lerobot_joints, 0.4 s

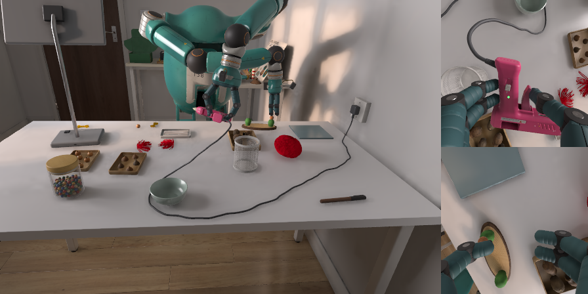R joints 91 -10 -60 64 56 -93 111, 381 246 93, 6 10 -99, 90 -44 1, 50, tips 0 -34 130, 12 33 132, -12 33 132. L joints 128 25 -121 64 -42 49 -74, 601 -47 176, 13 -23 -96, -49 -86 14, 39, tips 0 28 146, 12 -28 147, -12 -27 147. Torso joints 441. Base. Camera 1394 -223 452, -88 21 -43, 21 98 3
{"right_j1.pos": 91.4, "right_j2.pos": -9.6, "right_j3.pos": -59.6, "right_j4.pos": 63.8, "right_j5.pos": 56.4, "right_j6.pos": -92.9, "right_j7.pos": 111.0, "right_grip.pos": 40, "right_thumb_x.pos": 0.0, "right_thumb_y.pos": -34.4, "right_thumb_z.pos": 130.5, "right_index_x.pos": 11.5, "right_index_y.pos": 32.7, "right_index_z.pos": 131.8, "right_middle_x.pos": -11.5, "right_middle_y.pos": 33.1, "right_middle_z.pos": 132.0, "left_j1.pos": 128.2, "left_j2.pos": 25.2, "left_j3.pos": -120.8, "left_j4.pos": 63.7, "left_j5.pos": -42.1, "left_j6.pos": 49.2, "left_j7.pos": -74.2, "left_grip.pos": 31, "left_thumb_x.pos": 0.0, "left_thumb_y.pos": 27.9, "left_thumb_z.pos": 145.7, "left_index_x.pos": 11.5, "left_index_y.pos": -28.0, "left_index_z.pos": 146.9, "left_middle_x.pos": -11.5, "left_middle_y.pos": -27.4, "left_middle_z.pos": 147.0, "t1.pos": 441.3, "forward.pos": 0.0, "left.pos": 0.0, "turn_left.pos": 0.0}

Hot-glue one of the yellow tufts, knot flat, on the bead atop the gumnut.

{"right_j1.pos": 87.2, "right_j2.pos": -4.2, "right_j3.pos": -57.8, "right_j4.pos": 72.3, "right_j5.pos": 50.5, "right_j6.pos": -94.2, "right_j7.pos": 127.7, "right_grip.pos": 39, "right_thumb_x.pos": 0.0, "right_thumb_y.pos": -34.1, "right_thumb_z.pos": 131.4, "right_index_x.pos": 11.5, "right_index_y.pos": 33.0, "right_index_z.pos": 131.7, "right_middle_x.pos": -11.5, "right_middle_y.pos": 32.7, "right_middle_z.pos": 132.5, "left_j1.pos": 128.2, "left_j2.pos": 25.2, "left_j3.pos": -120.8, "left_j4.pos": 63.6, "left_j5.pos": -42.1, "left_j6.pos": 49.3, "left_j7.pos": -74.3, "left_grip.pos": 19, "left_thumb_x.pos": 0.0, "left_thumb_y.pos": 19.2, "left_thumb_z.pos": 143.7, "left_index_x.pos": 11.5, "left_index_y.pos": -23.2, "left_index_z.pos": 146.3, "left_middle_x.pos": -11.5, "left_middle_y.pos": -19.9, "left_middle_z.pos": 145.4, "t1.pos": 441.3, "forward.pos": 0.2, "left.pos": 0.0, "turn_left.pos": 0.0}
